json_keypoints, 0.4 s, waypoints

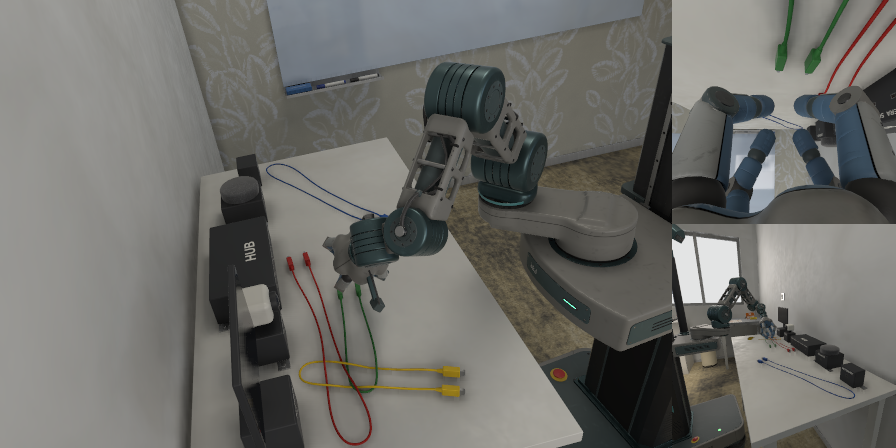R 500 -166 94, -3 -72 -69, 68 -53 51, 35, tips 0 -27 158, 27 0 157, 0 27 157, -27 0 157. Base. Camera 705 646 778, -18 -80 -57, -94 31 -13
{"arm": {"points": [503.9, -79.5, 177.2, 481.0, -151.2, 79.8, 518.6, -180.4, 108.1], "thumb": [0.0, -27.0, 157.6], "index": [27.5, 0.0, 157.3], "middle": [0.0, 27.4, 157.5], "ring": [-27.1, 0.0, 157.2]}, "base": [0.0, 0.0, 0.000]}

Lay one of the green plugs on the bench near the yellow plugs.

{"arm": {"points": [507.9, -83.8, 149.9, 479.2, -153.5, 52.5, 514.3, -185.6, 80.9], "thumb": [0.0, -26.0, 157.1], "index": [25.9, 0.0, 156.8], "middle": [0.0, 25.8, 157.0], "ring": [-25.5, 0.0, 156.8]}}
